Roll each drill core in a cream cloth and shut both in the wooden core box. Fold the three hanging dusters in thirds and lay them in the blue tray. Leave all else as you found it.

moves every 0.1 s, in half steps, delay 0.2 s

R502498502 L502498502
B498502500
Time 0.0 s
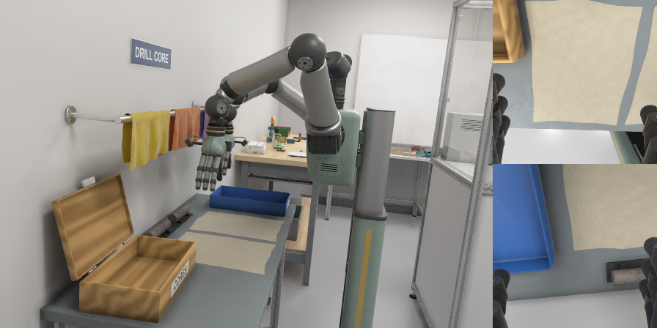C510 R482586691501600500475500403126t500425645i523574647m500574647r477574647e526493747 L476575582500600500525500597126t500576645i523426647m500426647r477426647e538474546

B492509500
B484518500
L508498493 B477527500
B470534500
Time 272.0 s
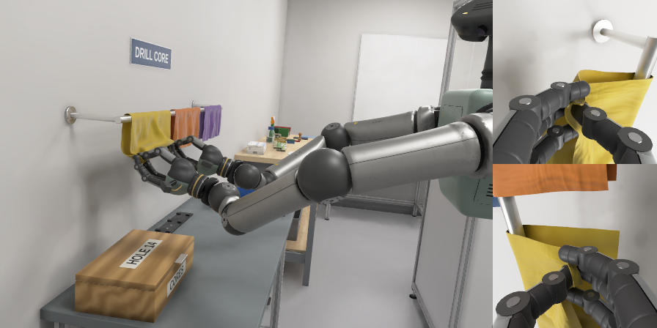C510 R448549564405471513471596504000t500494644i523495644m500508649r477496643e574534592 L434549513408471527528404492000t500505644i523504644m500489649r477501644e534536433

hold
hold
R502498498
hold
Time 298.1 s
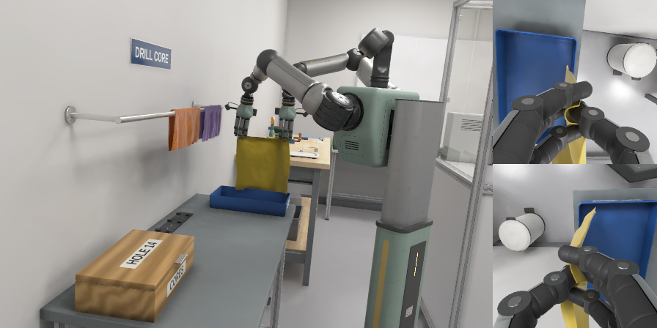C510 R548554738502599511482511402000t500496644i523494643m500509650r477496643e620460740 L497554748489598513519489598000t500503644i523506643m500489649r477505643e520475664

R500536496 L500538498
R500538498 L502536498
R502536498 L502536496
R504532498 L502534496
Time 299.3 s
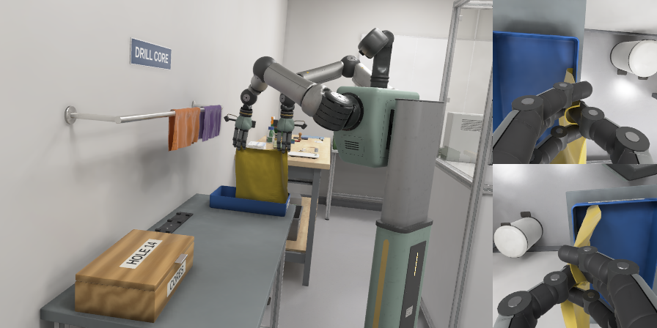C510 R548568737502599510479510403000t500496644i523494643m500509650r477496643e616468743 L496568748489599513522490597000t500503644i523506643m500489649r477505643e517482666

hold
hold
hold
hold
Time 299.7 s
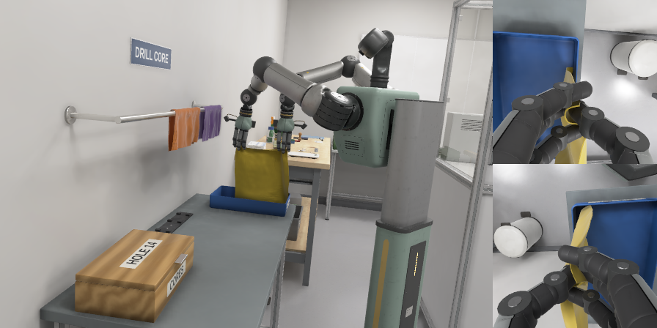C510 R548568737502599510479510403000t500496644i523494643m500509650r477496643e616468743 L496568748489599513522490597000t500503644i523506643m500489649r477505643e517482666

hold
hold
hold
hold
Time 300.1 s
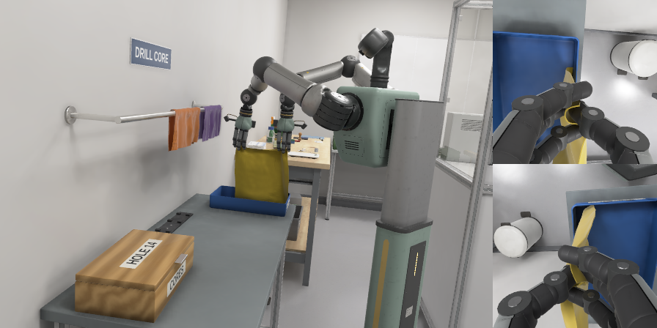C510 R548568737502599510479510403000t500496644i523494643m500509650r477496643e616468743 L496568748489599513522490597000t500503644i523506643m500489649r477505643e517482666

R494498496 L496492494
R486498493 L489486491
R487500489 L487486491
R489500487 L489490489502500502500
R491502483 L491494485
R495504482 L493498482500500500500
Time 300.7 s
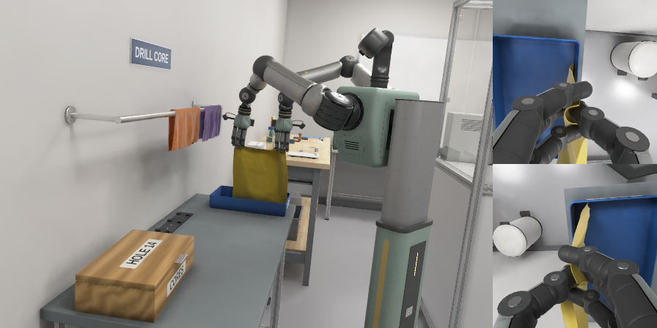C510 R546568736502599510479510403000t500496644i523494643m500509650r477496643e614469742 L494566747489599513522490597000t500503644i523506643m500489649r477505643e517481665

R497506480 L495500480
R497506478 L497504476
R497506478500498500500 L497506476
R497508478 L497508476
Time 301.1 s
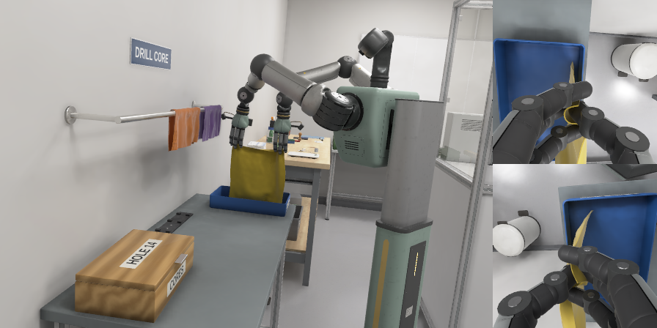C510 R544569733502599510479510403000t500496644i523494643m500509650r477496643e611469741 L492566744488598513522490597000t500503644i523506643m500489649r477505643e514480661

R497512480 L497510478
R497514482 L497514480
R497516484e485506491 L497516482
R499516484 L497516482
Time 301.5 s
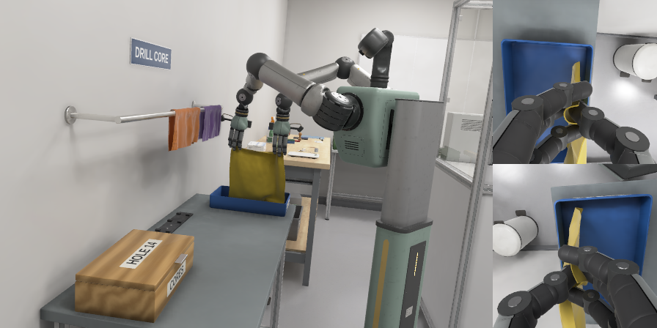C510 R543571728502599510480510403000t500496644i523494643m500509650r477496643e609471739 L491568739488598513522489597000t500503644i523506643m500489649r477505643e510480657

R501514486 L499514482
R499514484 L501516484
R499512486 L499514486
R499512486 L499514484
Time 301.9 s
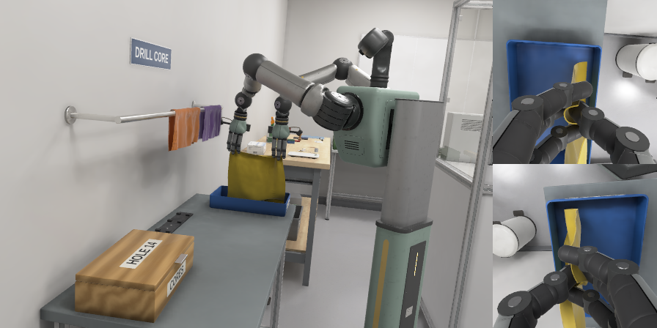C510 R542575725502599510480510403000t500496644i523494643m500509650r477496643e606472738 L490571736488598513522490597000t500503644i523506643m500489649r477505643e507481654

R499514488 L499514484
R501512488 L499512486
R502506492 L500506492
hold
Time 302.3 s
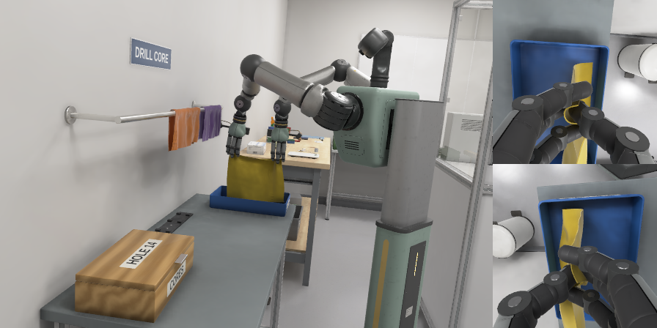C510 R541578722502599510480510402000t500496644i523494643m500509650r477496643e604474737 L489575733488598513522489597000t500503644i523506643m500489649r477505643e505482651

hold
hold
hold
hold
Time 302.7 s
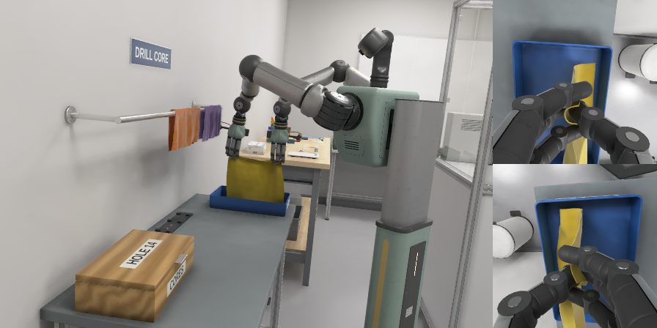C510 R541579721502599510480510402000t500496644i523494643m500509650r477496643e603475737 L489576732488598513522489597000t500503644i523506643m500489649r477505643e504483651

R504498502 L502498500
hold
hold
R502500500
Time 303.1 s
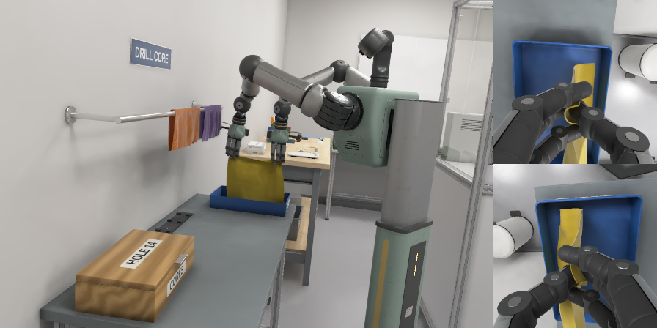C510 R541579721502599510480510402000t500496644i523494643m500509650r477496643e604475737 L489576732488598513522489597000t500503644i523506643m500489649r477505643e504483651

hold
hold
hold
hold
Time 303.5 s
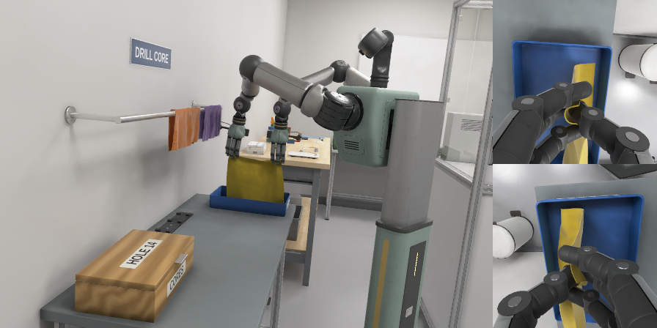C510 R541579722502599510480510402000t500496644i523494643m500509650r477496643e604475737 L489576732488598513522490597000t500503644i523506643m500489649r477505643e504483651

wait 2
R504490506500500498500 L504492506
R505482512498502496500 L505484514
R505478516 L507480518498500500500
R505480518498500496500 L507482518
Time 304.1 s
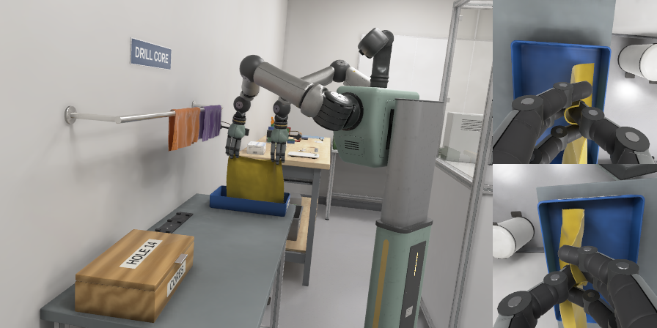C510 R541578722503599510480510403000t500496644i523494643m500509650r477496643e604474737 L489575733488598513522489597000t500503644i523506643m500489649r477505643e504482651

R505480520496500496500 L507480520498500502500
R505478520496500496500 L505480520498500502500
R505476520498502496500 L507478520
R505476520498502494500 L507478520498498500500
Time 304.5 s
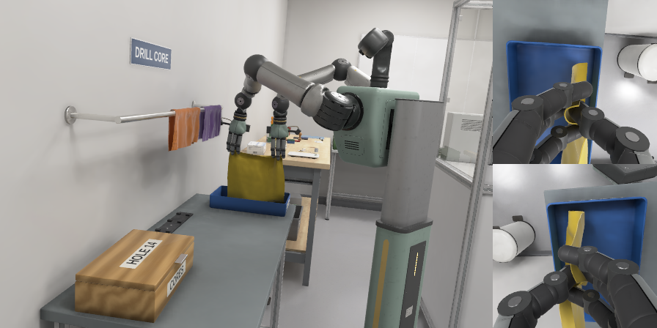C510 R541574727506600507480509402000t500496644i523494643m500509650r477496643e605473737 L490571737488599512522491597000t500503644i523506643m500489649r477505643e508481656

R507476520496500496500 L507478520496498500500
R507478520496500498500 L507480522496500502500
R509482523 L509482523
R509482523498500500500 L509482523498500502500
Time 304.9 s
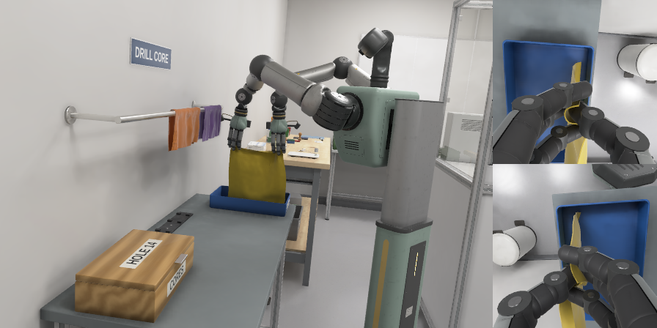C510 R542569731509599505480507402000t500496644i523494643m500509650r477496643e606471737 L491567742488599509521493598000t500503644i523506643m500489649r477505643e514481662

R509482523 L509482521
R509484521498500500500 L507484518498500502500
R509484519496500500500 L507486516
R507486516 L509486517498500500500
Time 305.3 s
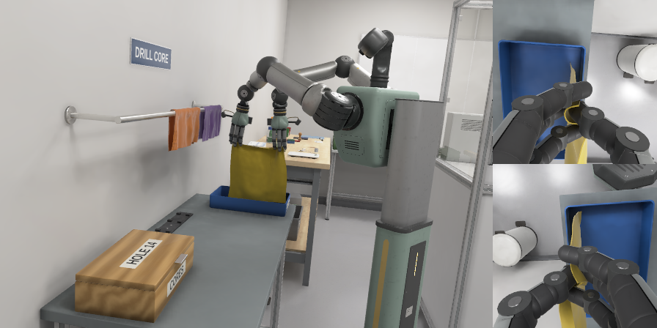C510 R543565737510599504480506402000t500496644i523494643m500509650r477496643e608469738 L492563748487599508521495598000t500503644i523506643m500489649r477505643e520481668

R505490510 L505490510
hold
hold
hold
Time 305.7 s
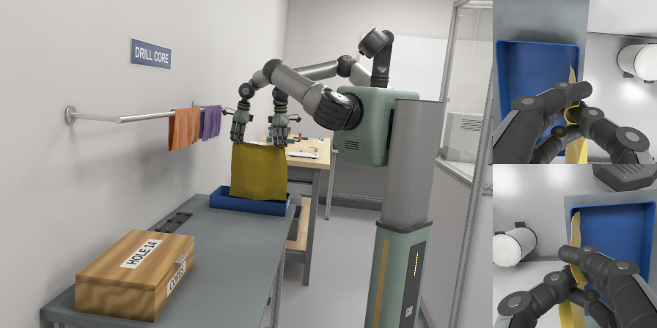C510 R544563740510600502480504402000t500496644i523494643m500509650r477496643e610468739 L493561751487599506521496598000t500503644i523506643m500489649r477505643e527483674

hold
hold
R502500496 L502500494
hold
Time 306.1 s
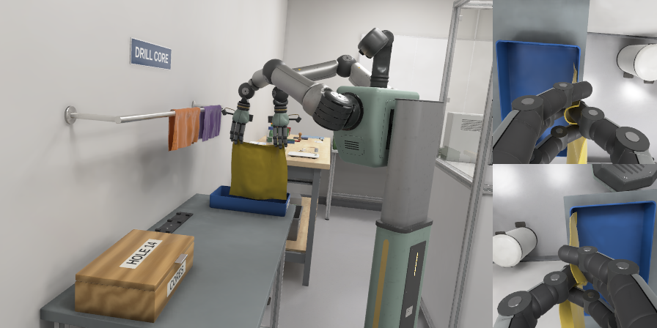C510 R544563740510599502480504402000t500496644i523494643m500509650r477496643e610468739 L493561751487599507521496598000t500503644i523506643m500489649r477505643e527483674

L502498494
hold
hold
hold
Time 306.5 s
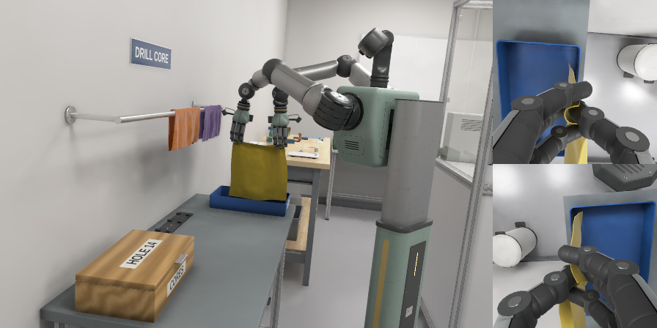C510 R544563739510599502480504402000t500496644i523494643m500509650r477496643e610468739 L493561750487599507521496598000t500503644i523506643m500489649r477505643e526483674

hold
hold
hold
hold
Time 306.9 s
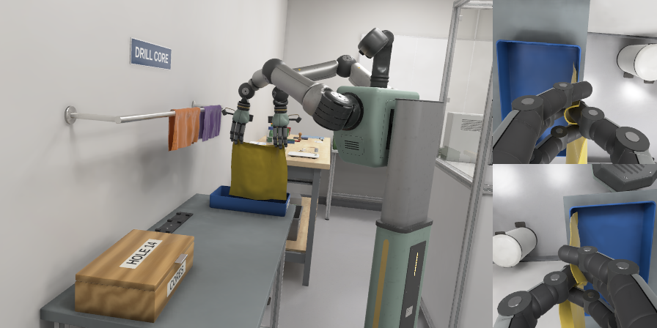C510 R544563739510599502480504402000t500496644i523494643m500509650r477496643e610468739 L493561750487599507521496598000t500503644i523506643m500489649r477505643e526483673

hold
hold
hold
hold
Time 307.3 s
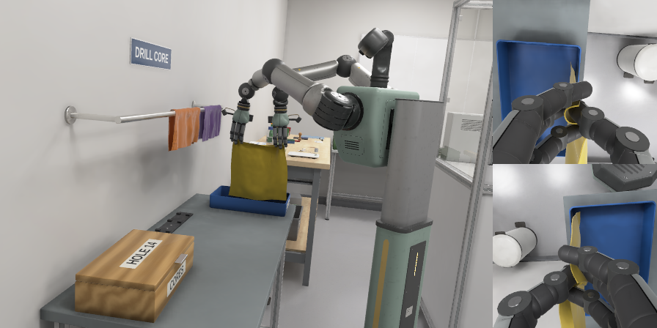C510 R544563739510599502480504402000t500496644i523494643m500509650r477496643e610468739 L493561750487599507521496598000t500503644i523506643m500489649r477505643e526483673

hold
hold
hold
hold
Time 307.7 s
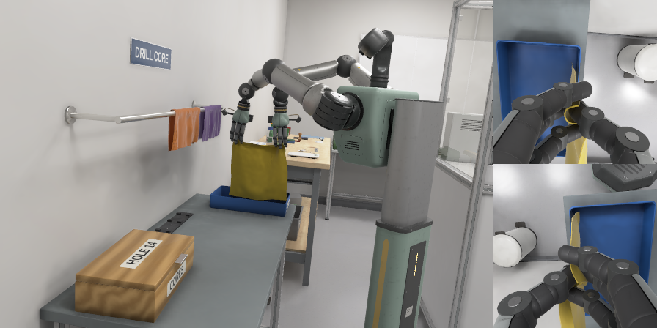C510 R544563739510599502480504402000t500496644i523494643m500509650r477496643e610468739 L493561750487599507521496598000t500503644i523506643m500489649r477505643e526483673

hold
R496490502500500502500 L496494498
R490482505 L490486501
R490480505498500502500 L488484503
R490482503 L490486501
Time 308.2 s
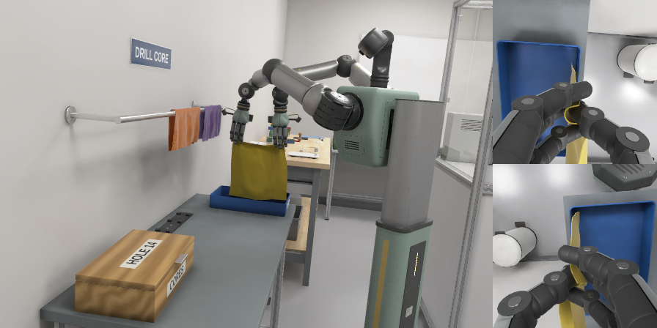C510 R544563740509600502480504402000t500496644i523494643m500509650r477496643e610468739 L492561751487599507521496598000t500503644i523506643m500489649r477505643e526483674

R496488502 L496490500
R500494498 L502496496
R500500492 L503502490
R499502488 L499502484500498502500
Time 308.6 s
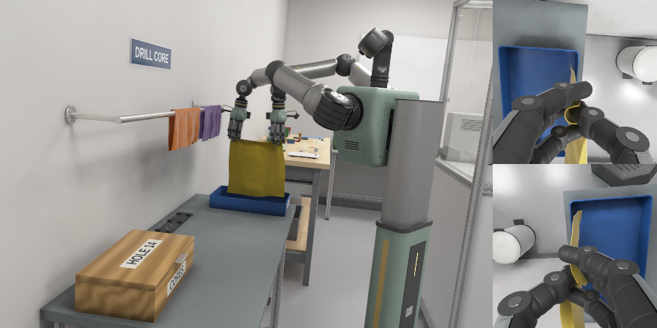C510 R541559741509600501480503402000t500496644i523494643m500509650r477496643e609467737 L490558752487599507521496598000t500503644i523506643m500489649r477505643e529484676

R497506484 L497504480498498502500
R497506480 L497508476
R497506478498502500500e490504493 L497508476498500500500
R497506476 L497506476498500500500
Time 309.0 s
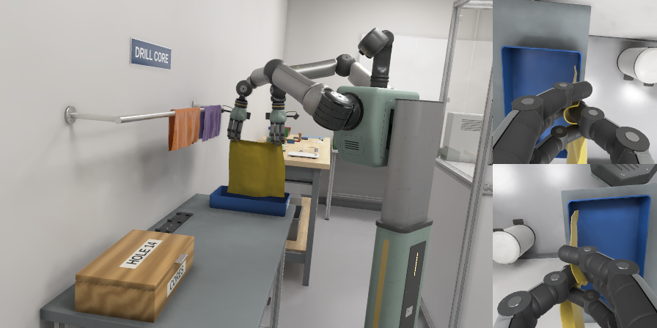C510 R541560739509600501480503402000t500496644i523494643m500509650r477496643e609468737 L489559750487599506520497598000t500503644i523506643m500489649r477505643e527483674

R497506476498500502500 L498506474498500500500
R498508474 L498508472498500500500
R496510474498500500500 L496508472498500502500
R496510472496500500500 L496510472498500502500
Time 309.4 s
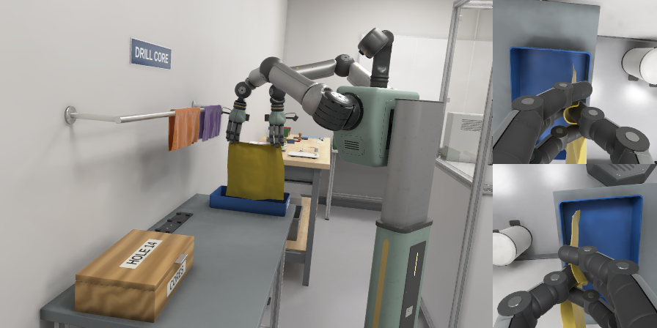C510 R539562734508600500479502402000t500496644i523494643m500509650r477496643e607468736 L488561745487599504520499598000t500503644i523506643m500489649r477505643e523481670

R496512472 L496512470496500500500
R496514474496500502500 L496512470496500500500
R496514474496500502500 L498514472496500500500
R496516474 L498516474
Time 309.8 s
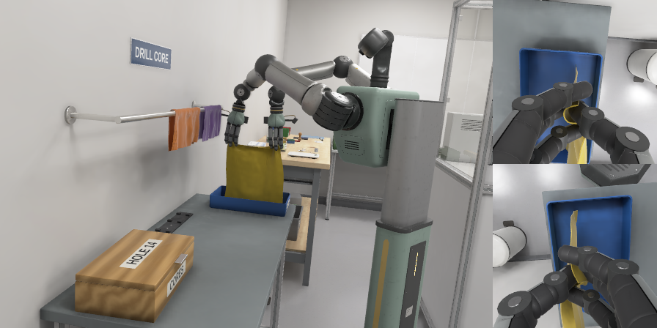C510 R538564729508600498479500402000t500496644i523494643m500509650r477496643e606470736 L486563739486599502520501598000t500503644i523506643m500489649r477505643e518480666

R497516476498500500500 L497516476498498502500
R497512480 L497512478498498502500
R499508486498500502500 L499508484
R502504492 L501504490
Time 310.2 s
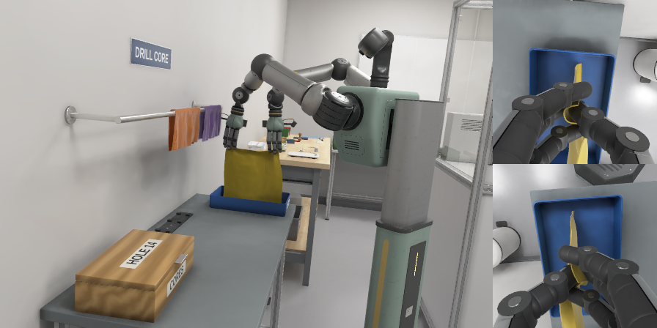C510 R537568723508600496479497402000t500496644i523494643m500509650r477496643e604473736 L485567734486599500520503598000t500503644i523506643m500489649r477505643e514480662

R504500496
hold
hold
hold
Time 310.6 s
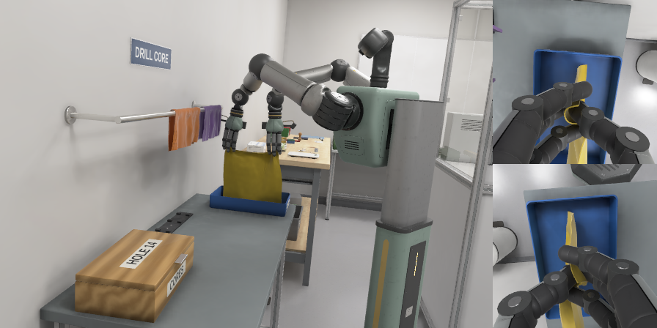C510 R536569721507600495479496402000t500496644i523494643m500509650r477496643e603474736 L485568732485599500519503598000t500503644i523506643m500489649r477505643e513480661

hold
hold
R504498502 L504498500
hold
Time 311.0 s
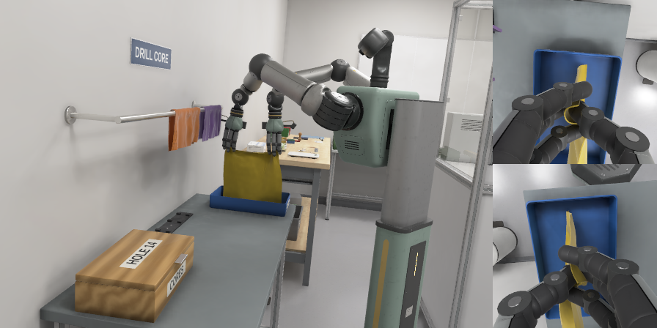C510 R536569721507600495479496402000t500496644i523494643m500509650r477496643e603474736 L485568732485599500519503598000t500503644i523506643m500489649r477505643e513480661

hold
hold
hold
hold
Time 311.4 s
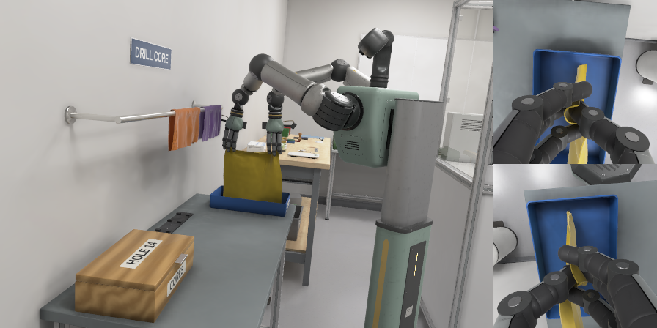C510 R536569721507600495479496402000t500496644i523494643m500509650r477496643e603474736 L485568732485599500519503598000t500503644i523506643m500489649r477505643e513480661

R504492502 L504490504498502500500
R507484508500500498500 L507482510
R511476521502500498500 L511474521502500500500
R512474529504500498500 L512472531504500498500
R514478539 L514478539504500498500
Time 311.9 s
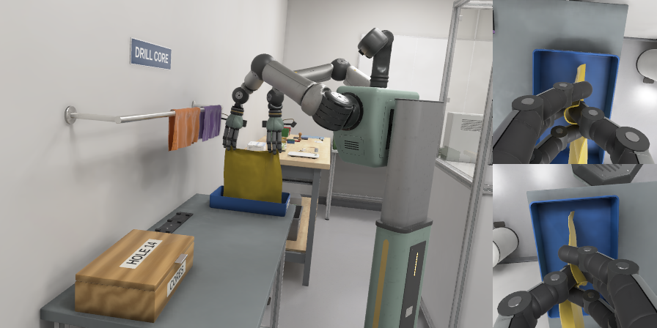C510 R537567723508600495479497402000t500496644i523494643m500509650r477496643e604473736 L485566734486599499520504598000t500503644i523506643m500489649r477505643e515480663

R515486547504500500500 L515486545504502500500
R517492551 L515494549
R515496549e510496505 L515498549
R514500539 L514500539
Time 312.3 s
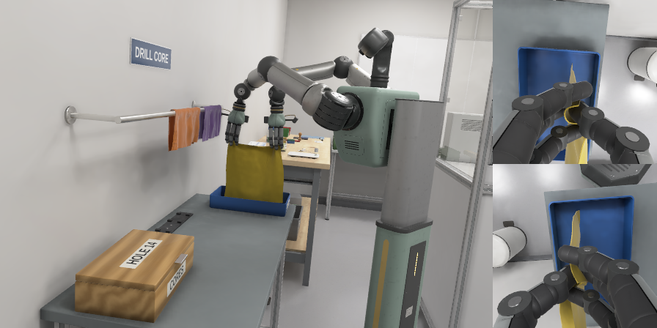C510 R539563732508600498479500402000t500496644i523494643m500509650r477496643e607470737 L488562743486599502521501598000t500503644i523506643m500489649r477505643e521481669

R510500529 L512500529
R507500516 L509502515
R504502506 L506504502
R502508496 L500508492
